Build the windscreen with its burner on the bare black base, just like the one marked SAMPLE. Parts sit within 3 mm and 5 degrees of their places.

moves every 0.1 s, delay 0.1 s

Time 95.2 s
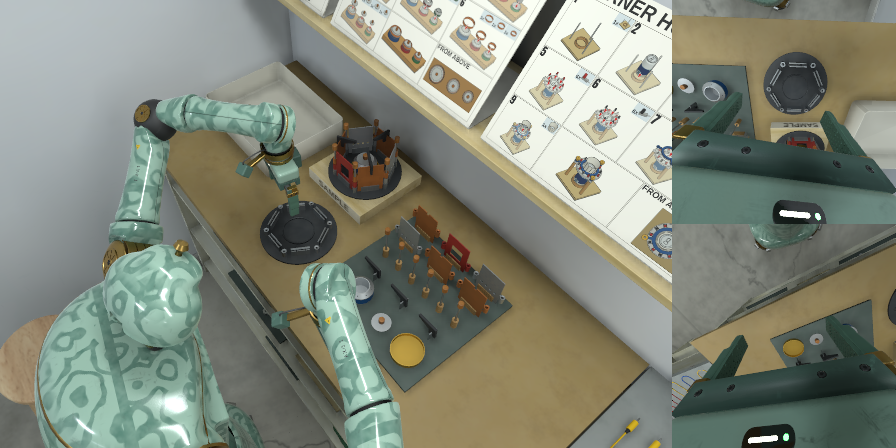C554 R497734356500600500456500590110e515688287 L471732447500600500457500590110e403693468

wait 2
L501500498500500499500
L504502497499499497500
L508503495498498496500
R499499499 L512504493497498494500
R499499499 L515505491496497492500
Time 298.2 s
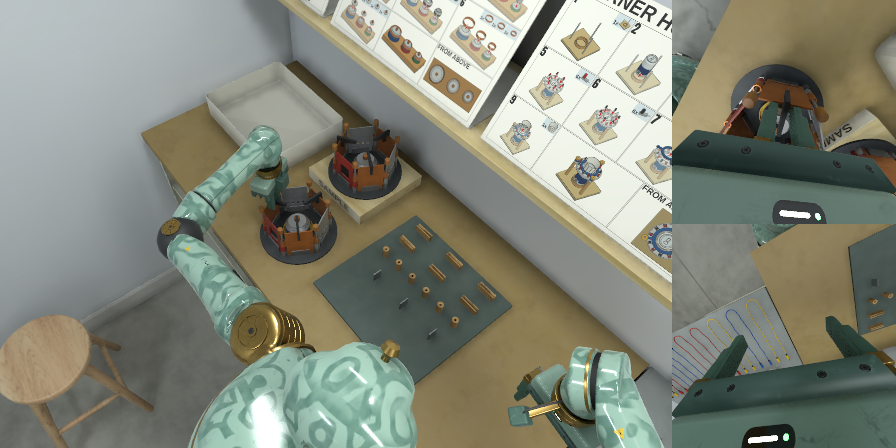C554 R581712311499600500455500589110e593666240 L460766468500600501540499592018e421718407

L503499499
L503497498
L503493498
L502487499
L501481499
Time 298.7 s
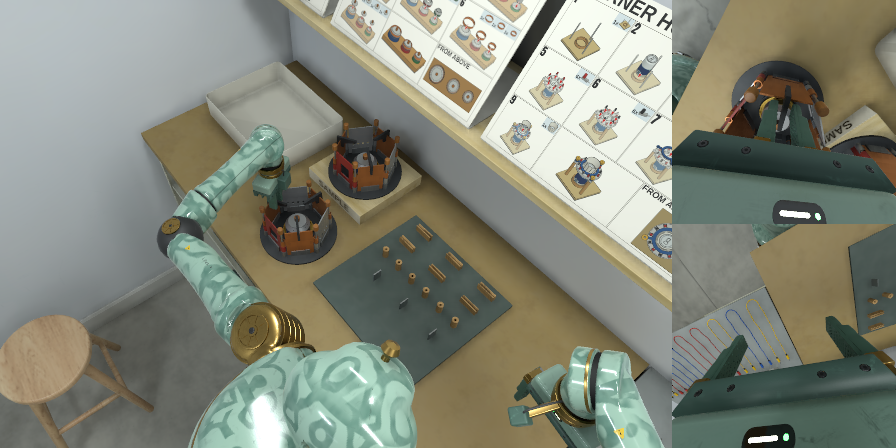C554 R581712311499600500455500589110e593666240 L462764468500600501540499592018e421717407

L500479499
L500486500
L500495500
hold
hold
L496493499
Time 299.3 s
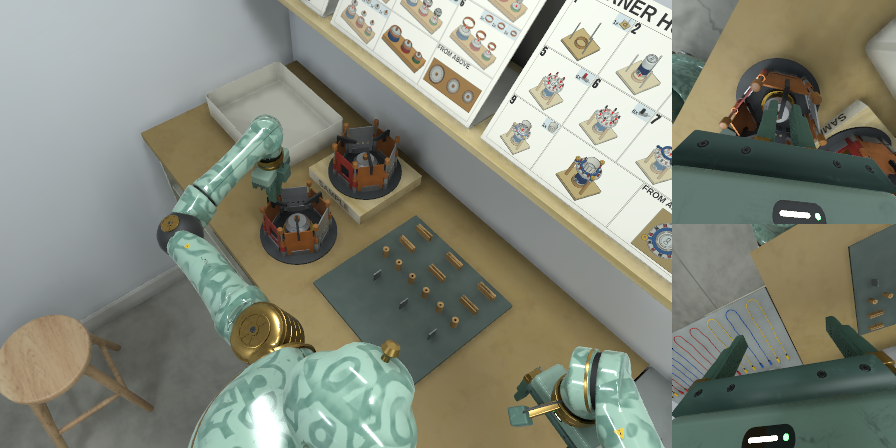C554 R581712311499600500455500589110e593666240 L462758468500600501540499592018e422715408

L492486498e498501498
L484483495e494504494
L475484492500500500532
L465485489
L458487486
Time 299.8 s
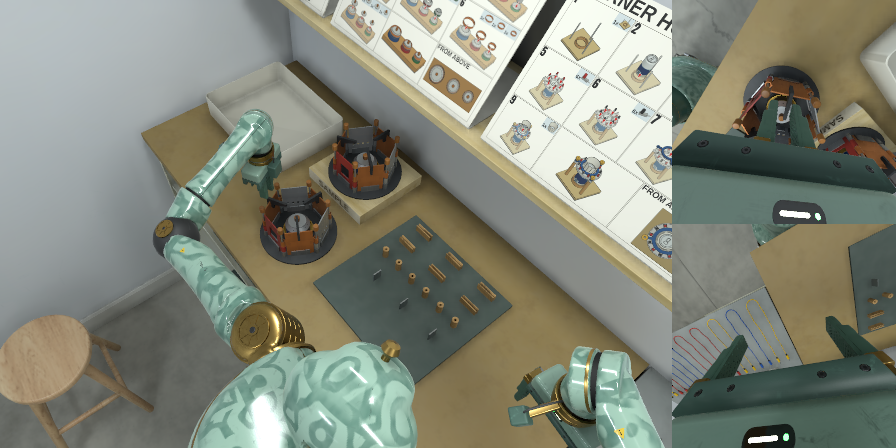C554 R581712311499600500455500589110e593666240 L456751466500600501540499592025e419715405

L454489485
L454491485e479491476
L456493486e481489477
L458494487
L467496490
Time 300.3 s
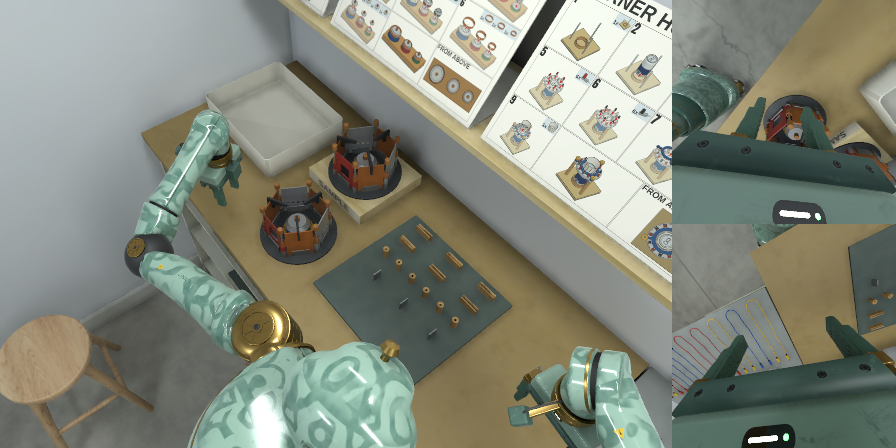C554 R581712311499600500455500589110e593666240 L433746459500600501540499592050e408713394

L478498493e492493488
L489499496
hold
hold
hold
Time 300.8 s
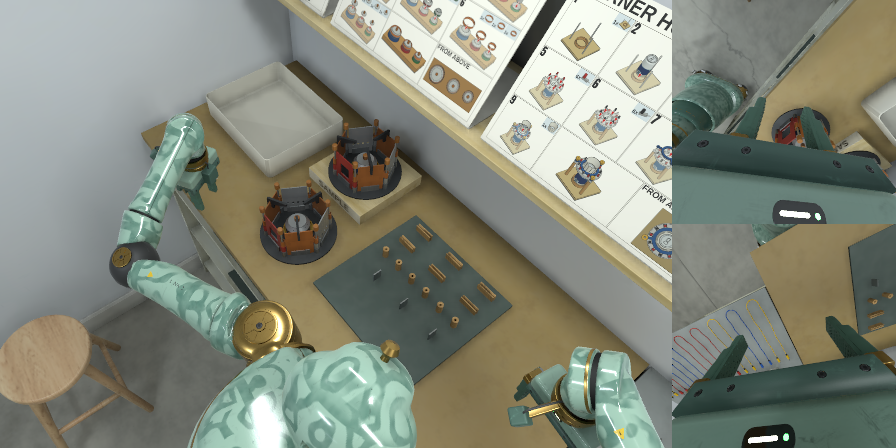C554 R581712311499600500455500589110e593666240 L423745456500600501540499592050e405711388

hold
hold
hold
hold
hold
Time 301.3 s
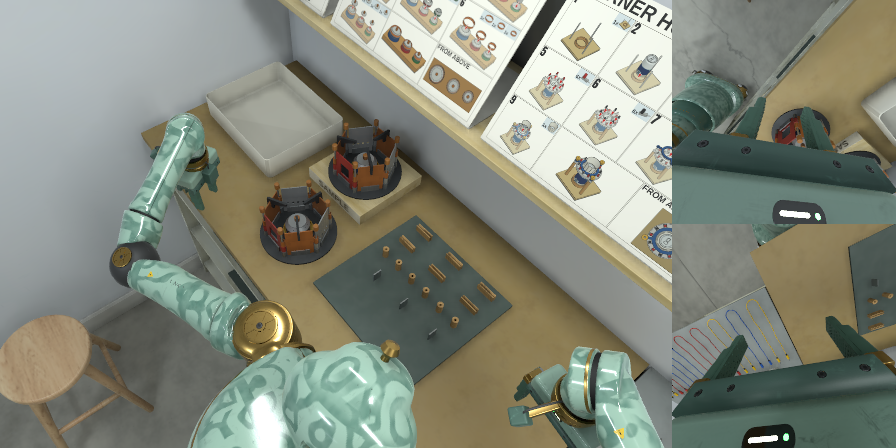C554 R581712311499600500455500589110e593666240 L423745456500600501540499592050e405711388

hold
hold
hold
hold
hold
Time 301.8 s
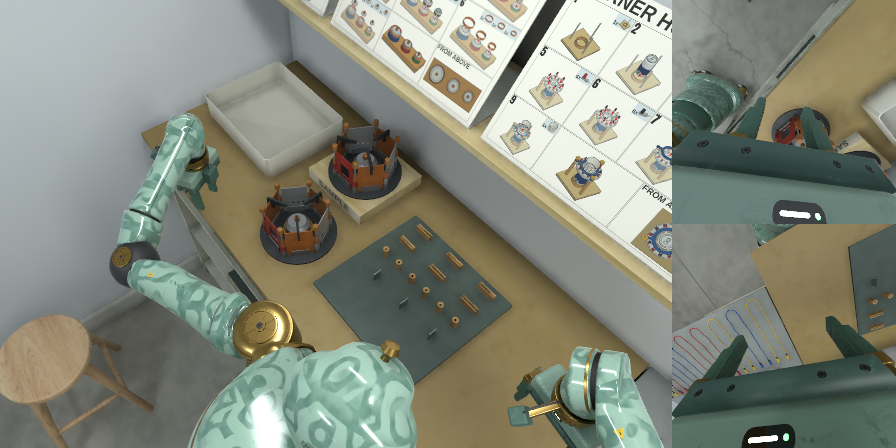C554 R581712311499600500455500589110e593666240 L423745456500600501540499592050e405711388

done
